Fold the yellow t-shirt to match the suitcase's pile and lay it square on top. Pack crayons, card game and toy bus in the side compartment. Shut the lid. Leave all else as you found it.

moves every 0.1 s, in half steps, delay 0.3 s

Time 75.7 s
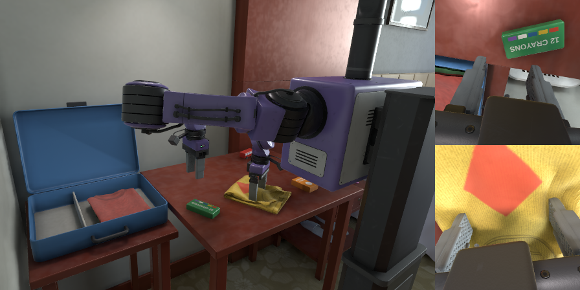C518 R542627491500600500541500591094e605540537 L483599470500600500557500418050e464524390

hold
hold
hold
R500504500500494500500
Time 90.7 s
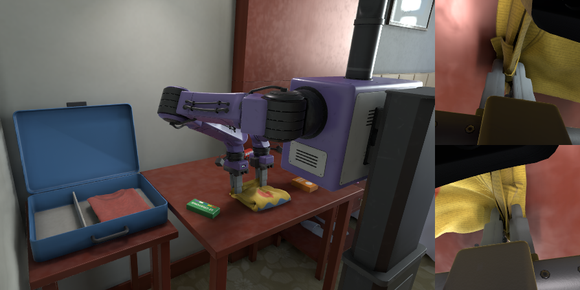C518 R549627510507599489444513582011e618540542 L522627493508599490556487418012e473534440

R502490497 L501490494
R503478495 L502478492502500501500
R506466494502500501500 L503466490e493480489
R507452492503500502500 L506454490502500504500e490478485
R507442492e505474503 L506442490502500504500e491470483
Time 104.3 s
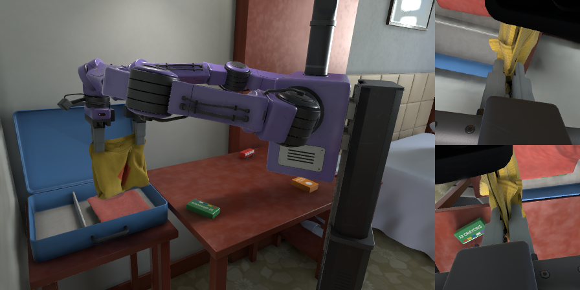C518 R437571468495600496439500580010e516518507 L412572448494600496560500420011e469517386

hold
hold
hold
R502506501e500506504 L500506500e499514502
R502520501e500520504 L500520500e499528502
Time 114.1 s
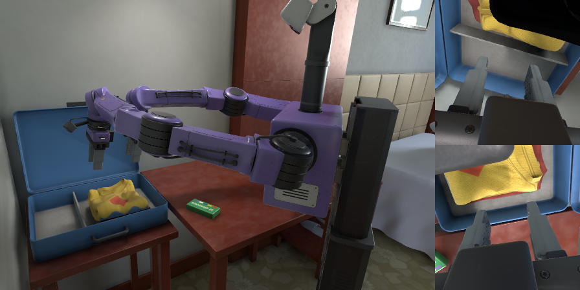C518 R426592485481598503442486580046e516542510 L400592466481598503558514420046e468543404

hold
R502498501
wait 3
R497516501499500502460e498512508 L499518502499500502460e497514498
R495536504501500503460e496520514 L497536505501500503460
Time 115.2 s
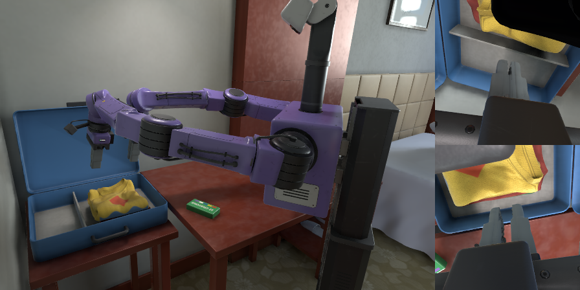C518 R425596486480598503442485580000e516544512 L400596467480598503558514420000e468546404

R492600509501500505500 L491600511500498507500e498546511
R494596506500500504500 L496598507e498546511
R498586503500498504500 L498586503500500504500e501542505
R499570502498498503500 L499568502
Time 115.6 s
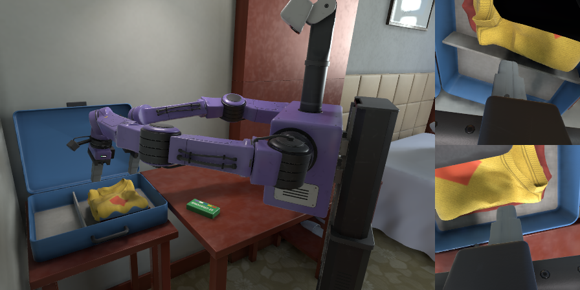C518 R424611488477597503443483580000e515550515 L398611469477597503558516420000e468552406

R499548502 L499548502
R499534502 L502534501
R500528500 L500528500
R500528500 L500526500
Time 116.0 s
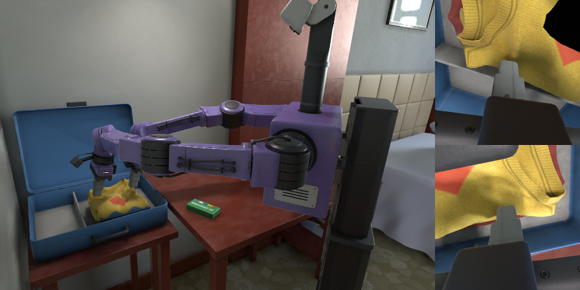C518 R423623488475597503442483580000e515556515 L397623470475597503558517420000e468558407

R500526500 L500526500
R500522500 L502524501
R500516500
L500508500
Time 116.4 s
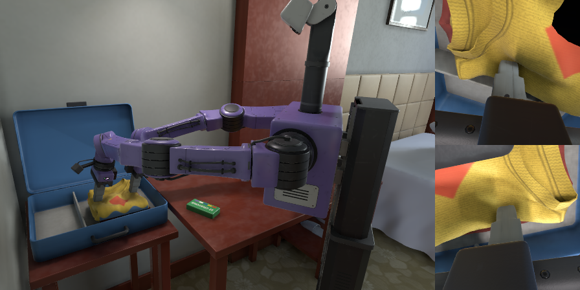C518 R423628488475597503442483580000e515558514 L397628470475597503558517420000e468560408

hold
R500502500
hold
hold
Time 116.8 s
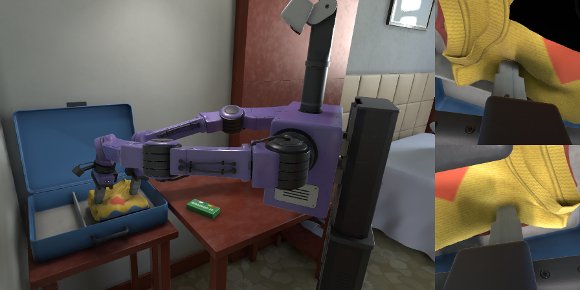C518 R423630488475597503442483580000e515559514 L397629470475597503557517420000e468560408

hold
R501502498 L501504498
R503502495 L503504495
R507502492 L506504490
R510502487 L510504487
R511502485 L512504484
R512502484 L513504482
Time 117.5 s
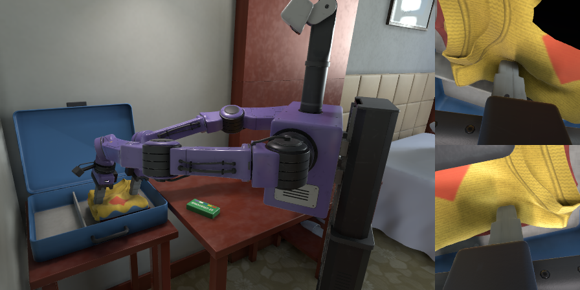C518 R423630488474597503442483580000e515559514 L398629469475597503557518420000e468560407

R512502484 L513504482
R512502484e499498506 L512504484
R512502484e500500507 L512504484e498502476
R511502485 L512504484
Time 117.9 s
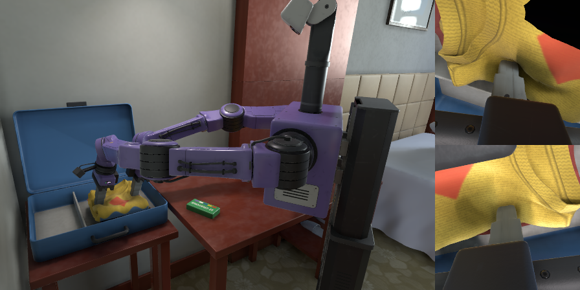C518 R425630486474597503442482580000e515557516 L399629467474597503557518420000e467559403

R508502486 L509506484
R506500490 L508504486
hold
hold
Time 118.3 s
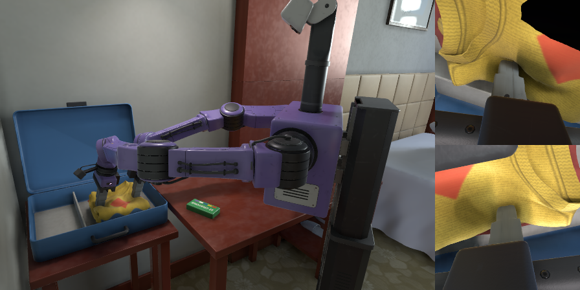C518 R427630484475597503442483580000e515557517 L401629465474597503557518420000e467559399

hold
hold
hold
R497502501 L497504501
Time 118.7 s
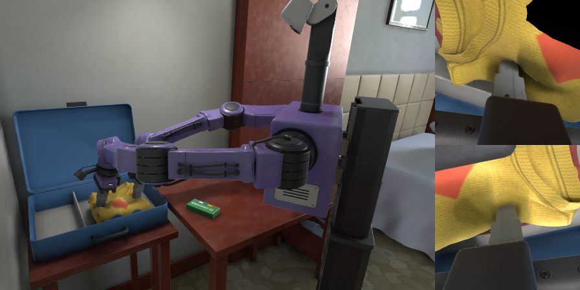C518 R428630483475597503442483580000e515557517 L402629464474597503557518420000e467559398

R495502504 L496504502
R493502508 L493504508
R491502511 L491504511
R489502515 L489504515
R488502516 L489506515
R488502516 L489504515
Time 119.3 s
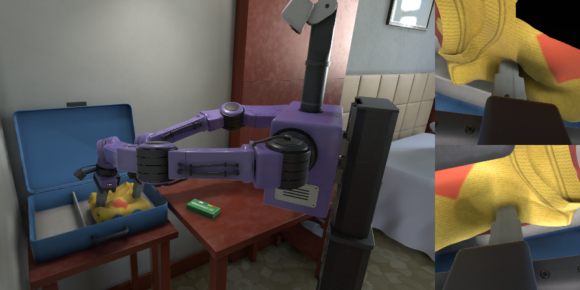C518 R427630483475597502442483580000e515557516 L401629464475597503558518420000e467559400

R489502515 L489504515
R489502512 L490504513
R491502511 L491504511
R493502508 L493504508
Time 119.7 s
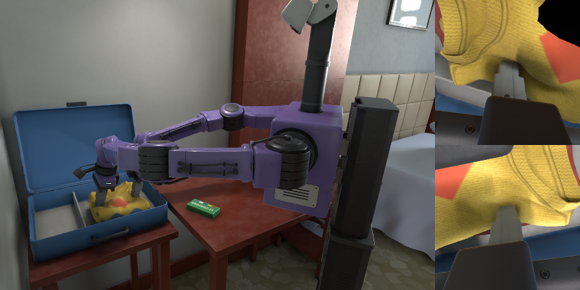C518 R426630485475597502442483580000e515558516 L400629466475597503558517420000e467560403

hold
hold
hold
hold
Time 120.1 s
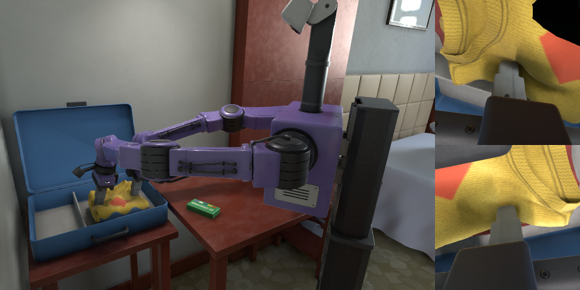C518 R424630487475597502442483580000e515559515 L399629468475597503558517420000e468560406

hold
R498490499 L499492502
R498476499501502498500 L500480500501500498500
R498458499503502495500 L498460499501500494500
R501446498501502494500 L499446497
R502454497501500494500 L501452498501502494500
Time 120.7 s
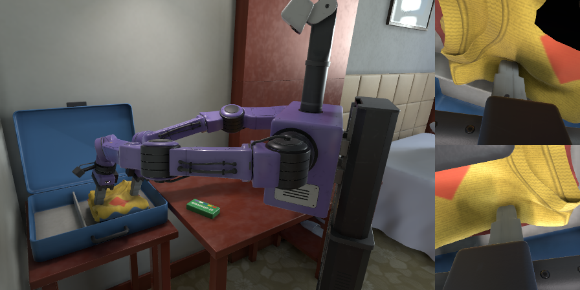C518 R424628487475597503442483580000e515558515 L399628468475597503558517420000e468559406

hold
hold
hold
R500500500
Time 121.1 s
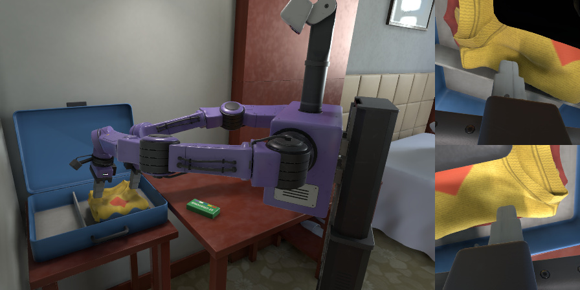C518 R424621487478597504442484580000e515555513 L399621468478597504558516420000e467556405

hold
R505490496501500498540 L503490495500500500540
R509472489502502497540 L508474486502500497540e497492477
R518464473501502494540 L518464473501500494540e497488457
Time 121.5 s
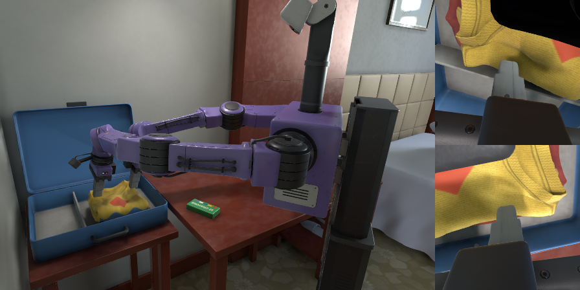C518 R424621486478598504442484580000e515555512 L398621468478598504557516420000e467556405

R528464456501502491517 L530464457501500491519
R539476444501500491500 L538474446501500491500
R542486439502500489500e503488490 L542486439502502489500
R543498442 L542500439502502489500
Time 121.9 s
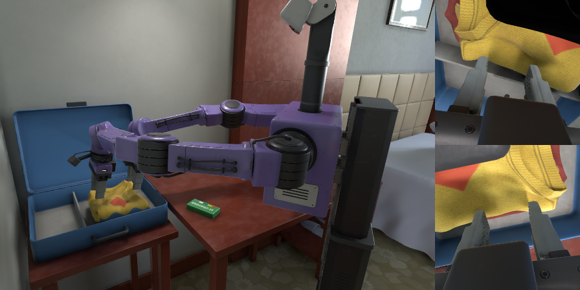C518 R426617483481598504443485580056e515553511 L401617465481598504558515420056e467554400

R540512442501502491500 L541514441
R535522451 L535522448501500494500
R528524460 L529524459500500496500
R521520473501500498500 L519518472
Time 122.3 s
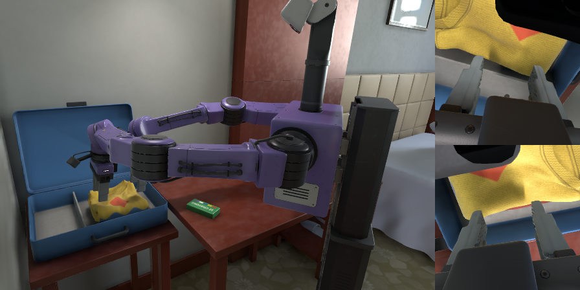C518 R433616474485599505442487580056e515551510 L407616455485599505558513419056e468552387

L511512485
hold
hold
R500500500
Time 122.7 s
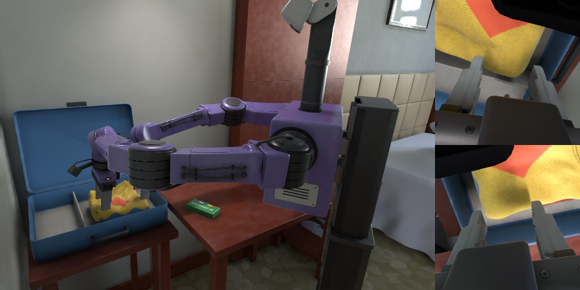C518 R437619469487599506442488581056e515551509 L411619450487599506558512419056e469553381

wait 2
R501506498500500500494 L500506500500500500494
R501512498 L501512498e499514497
R500520496500502500500 L499520497500502500500
R500526493 L499526495500504500500
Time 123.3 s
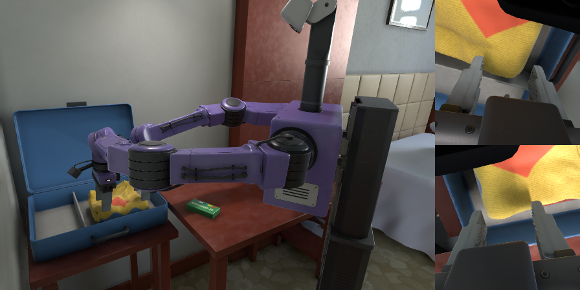C518 R437619468487599506442488581056e515551508 L411619450487599506558512419055e469553381

R500530493500504500500 L499532495
R501532491500504500500 L499532495500504500500
R501534491500504500500 L499534495
R501532491500504500500 L498532496500504500500
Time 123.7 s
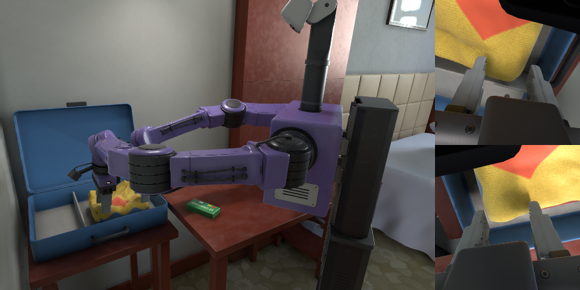C518 R437622468487599506443488581050e515553507 L411622449487599506557512419050e469556380

R500528493 L498528496
R501522494 L499522497
R499514497 L499514497
hold
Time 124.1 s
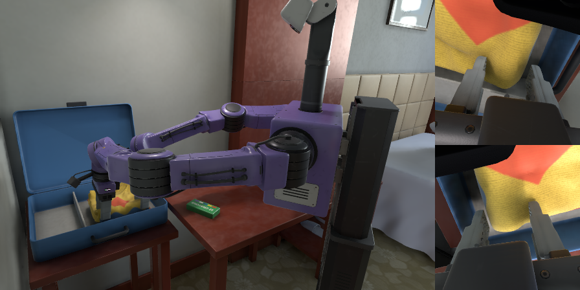C518 R437627466488599506445488582050e515557504 L410628448488599506555512418050e469558381

hold
hold
R497502505502500501484 L496502507502500501484
R493502512503500502500 L493502512503500502500
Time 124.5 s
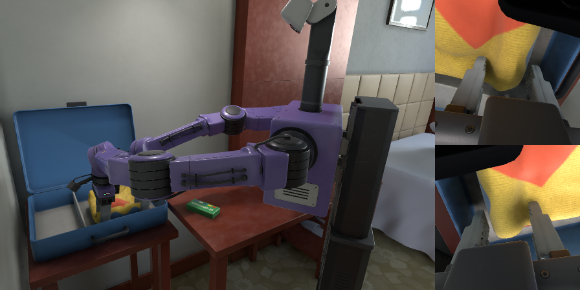C518 R437630466487599506445488583050e515558503 L410630448487599506555512417050e469558381

L493502512
hold
hold
hold
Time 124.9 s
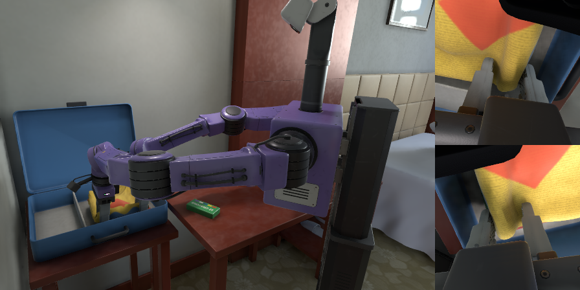C518 R436630467487599507445487582034e515558503 L410630449487599507555513417034e469558381

R499500502
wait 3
R493502508502500501490 L493502508502500501490
R489502515503500502490 L489500515503500502490
R489502515503500502490 L489502515503500502490
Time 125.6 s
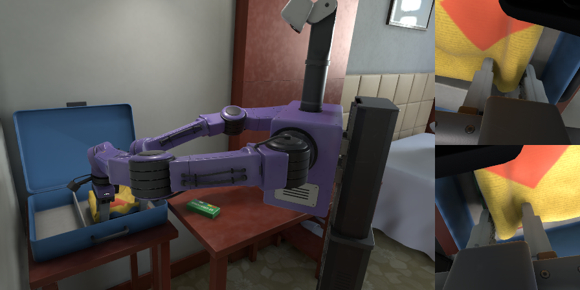C518 R436630467487599508445486582034e515558503 L409630450487599508555514418034e469558382

R494502510502502501490 L494502510502500501490
R497502505500500500492 L497502505500500500490
R499502502500500500492 L499502502500500500492
R499502502500500500495 L499502502500500500493
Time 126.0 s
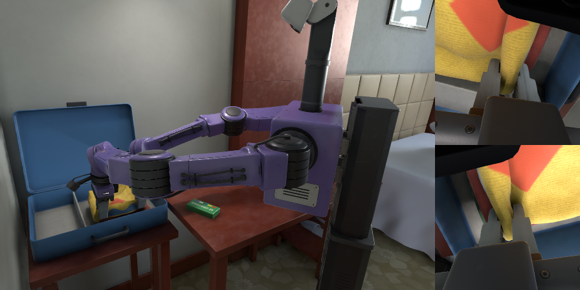C518 R435630469486599509445484582015e515558502 L408630451486599509555515418016e468559383

R499502502500500500495 L497504501500500500495
L497504501500500500495
L497504501500500500495
hold
hold
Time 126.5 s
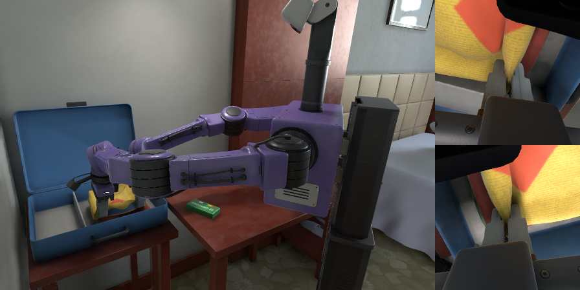C518 R434630469485598509445484582008e515558502 L408629452486599509555515418009e468559383

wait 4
R499494502500500500500 L499498502
R498486503 L498488503499500502500
R496474507499500502500 L496478507500500504500
R494466510498500503500e498480527 L493468508e500492500
R493454512499498506500e497474533 L494456510499498506500
R492448514499498506500 L493446512499498506500
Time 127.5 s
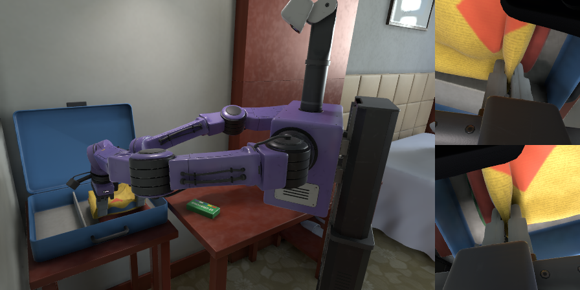C518 R434628470485598509445484582008e515557503 L408628452485598509555516418008e468558383

R490440517500498507500 L491440516498498508500
R488436521499498509500 L488436521499498509500
R485436526499496509500 L486436524499496509500
R483436529499496509500 L483436529501496510500
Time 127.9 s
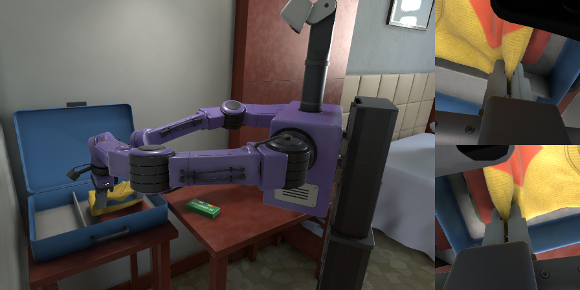C518 R433620472482598508445483582008e515552508 L407620454482598508555517418008e468555384

R480438535501496510500 L482438531501496510500
R480438535503496511500 L479440532502496513500e498484524
R478442538503496511500 L477440535504496514500
R478444538505496512500e507478527 L476444537504496514500
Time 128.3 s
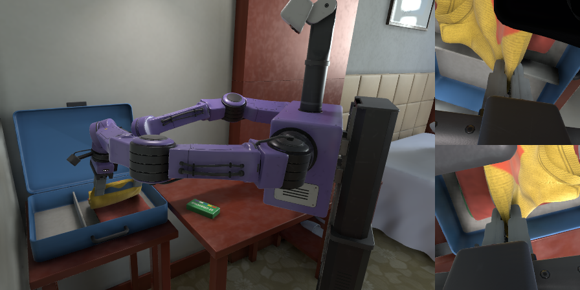C518 R430610476476597508445480581008e515546513 L404610458477597508555520419008e468550387

R475446543505496512500 L476446542504496514500
R471448546505496515500 L474448545504496514500
R470450547505498515500 L473450547505498515500
R469452549505498515500 L470452547505498515500
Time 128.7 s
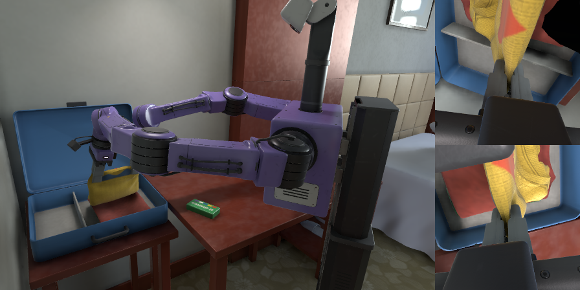C518 R427601482470595509444475579008e516542517 L400601464470595509556525421008e467548392

R471454550505498515500 L470454547507498516500
R471456550505496515500 L469456549507496516500
R471458550507496516500 L469460549507496516500
R471464546508496514500 L471464546507496516500
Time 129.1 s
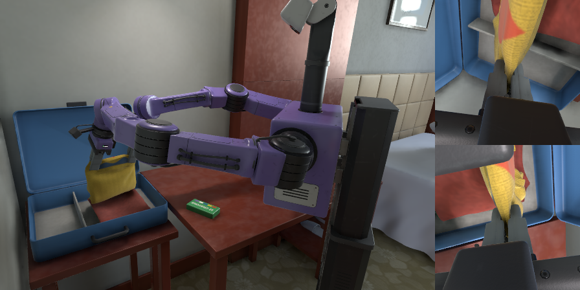C518 R422594490463592511445469578008e517539521 L396593471463592511555531422008e468545399

R474470541506498513500 L474470541506496513500
R477474535506498510500 L478474534506498513500
R481478528504498509500 L481480528
R487484522503498506500 L487484522505500507500
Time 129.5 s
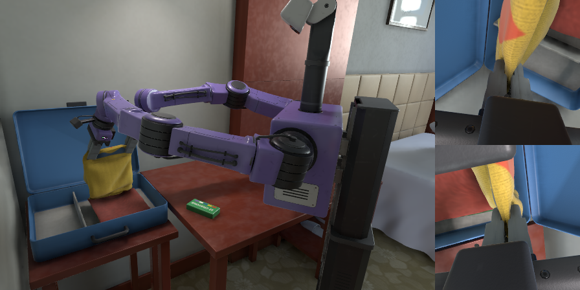C518 R417588497456589513446462575008e518537523 L391588479456589513554538425008e469544406

R492490514 L490490513
R496494507 L496494507502498504500
R499496502502500501500
hold
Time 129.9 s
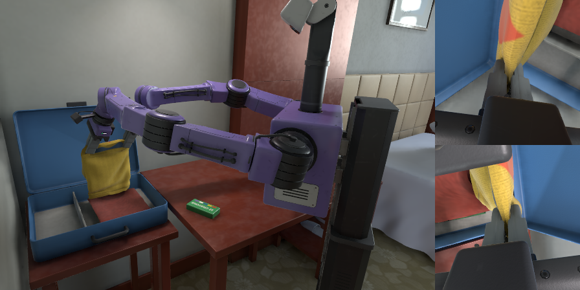C518 R414585501452587514447459574008e519536524 L389585483452587515552542426008e469543410

hold
hold
hold
hold
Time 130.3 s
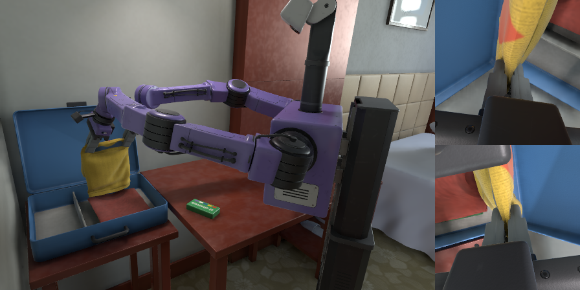C518 R414584501452586515447458574008e519536524 L388585483451586515553542426008e469543411

hold
hold
hold
hold
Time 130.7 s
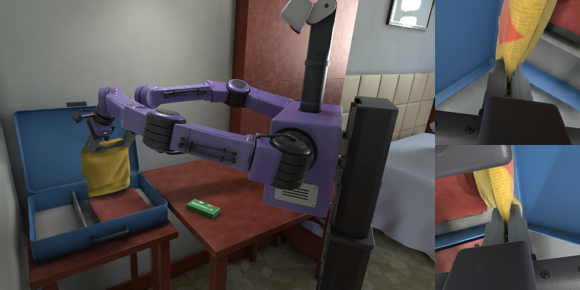C518 R414584501452586515447458574008e519536524 L388585483451586515553542426008e469543411

hold
hold
hold
hold
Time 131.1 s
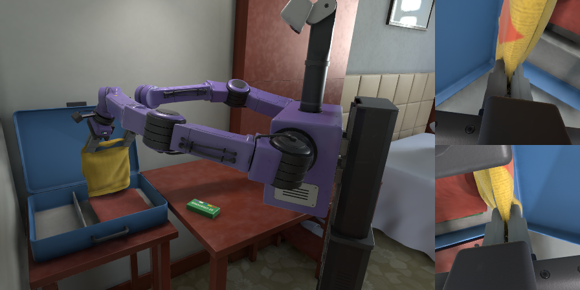C518 R414584501452586515447458574008e519536524 L388585483452586515553542426008e469543411

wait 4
R498494503501500503500 L496494502
R493488508 L493488508501500503500
R488482514502500504500 L488482514502500504500
R484482519504498505500 L484482519503500506500
R482490522507498508500 L481488521507498508500
R481496524508498509500 L479496525507498511500
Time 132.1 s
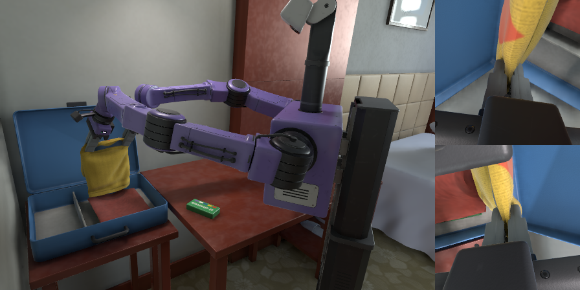C518 R413583502451586515448457574008e519536524 L388583484451586515552543426008e470543412

R481502524507498511500e498510511 L480502523507498511500
R484502519 L483504520506498510500
R490502513503498506500 L488504514
R494500506
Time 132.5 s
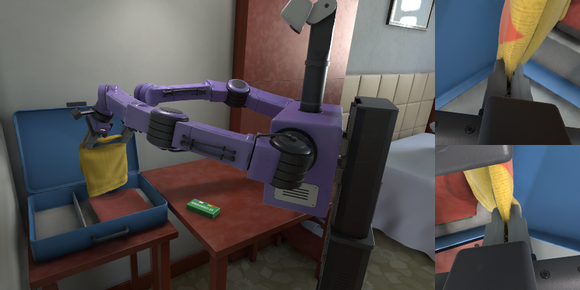C518 R410582506447583518449452572008e519536524 L384582487447583518551548428008e471543416

hold
L500498500
hold
hold
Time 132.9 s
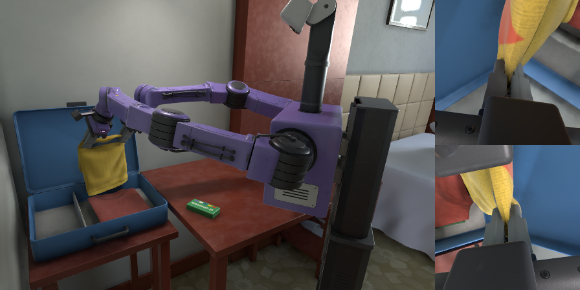C518 R409583507445581518450450571008e519537525 L383583489445581518550550429008e471544418

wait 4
L500500500
hold
hold
hold
R503486499498500499500 L502488497499500497500
R505474496498502496500 L503474495
R507462492 L505462491498502496500
R508460491499502495500 L507460492498502496500
R505470491 L504470493498500496500
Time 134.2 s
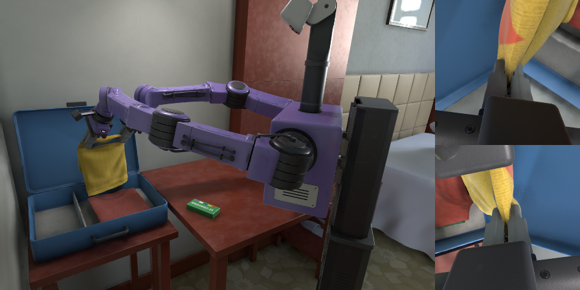C518 R409582507445582518449451571008e519537525 L383582489445582518550549429008e471543418

R502484497499500497500
R501494498
hold
hold
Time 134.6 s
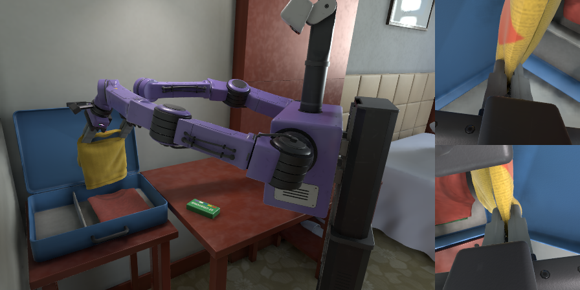C518 R410576506448583518449453572008e518535522 L384576488447583518551547428008e472541419

hold
hold
hold
L500500500
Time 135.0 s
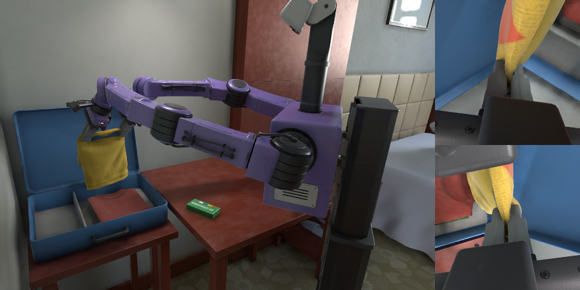C518 R410576506448584517449453572008e519535522 L384576488448583517551547428008e472541420

hold
hold
hold
hold
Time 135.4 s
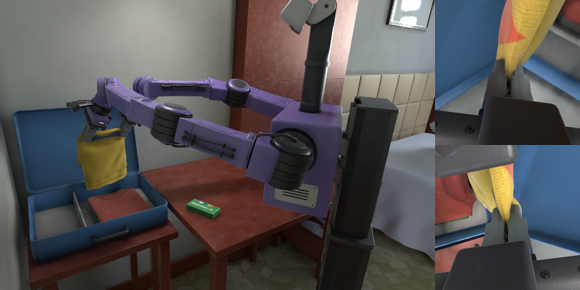C518 R410576506448584517449453572008e519535522 L384576488448583517551547428008e472541420

hold
hold
hold
hold
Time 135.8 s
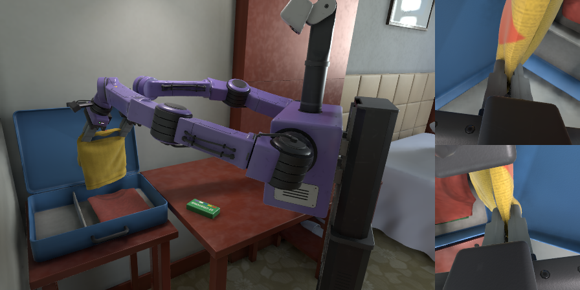C518 R410576506448584517449453572008e519535522 L384576487448583517551547428008e472541420

hold
hold
hold
hold
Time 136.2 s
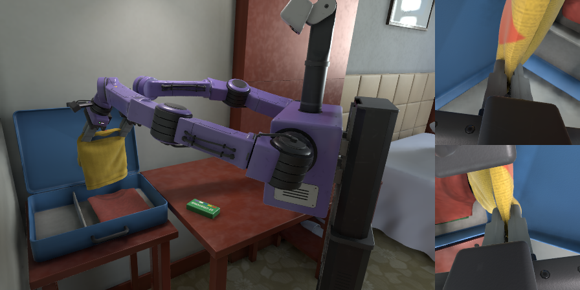C518 R410576506448584517449453572008e519535522 L384576487448583517551547428008e472541420

hold
hold
hold
hold
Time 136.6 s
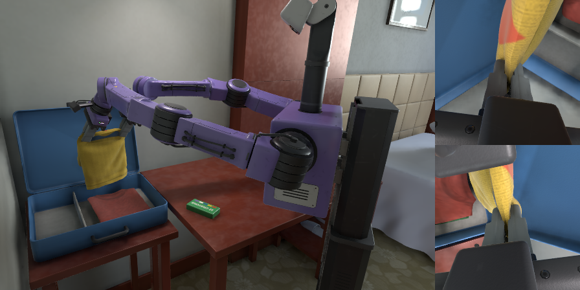C518 R410576506448584517449453572008e519535522 L384576487448583517551547428008e472541420

R500506500 L501506498
R499512497 L500512496500502500500
R500520496499500497500 L500520493499502497500
R501526491499502497500 L499526490e492516493
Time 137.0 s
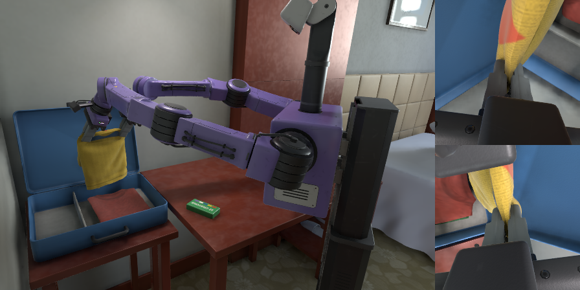C518 R410576506448584517449453572008e519535522 L384576487448583517551547428008e472541419

R504528489499502495500 L503530488499502495500e492516491
R508530482497502494500 L507532483497502494500e490518481
R515526474496502491500 L515528474496502491500
R522526466495504488500 L521524468495502488500
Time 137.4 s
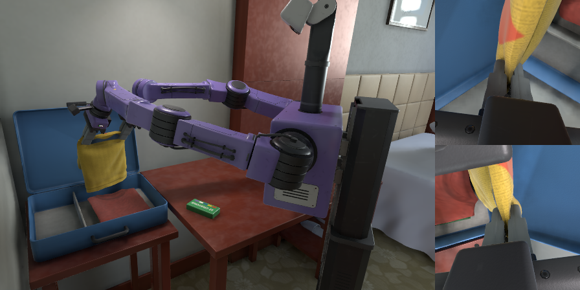C518 R410580505449584517448454572008e518537521 L384580486449584517551546428008e471543418

R527524462496504486500 L527524462496504486500
R528524460496504486500 L528524460496504486500
R528524463496504486500 L528524460496504486500
R528524463495502488500 L528526463494502487500
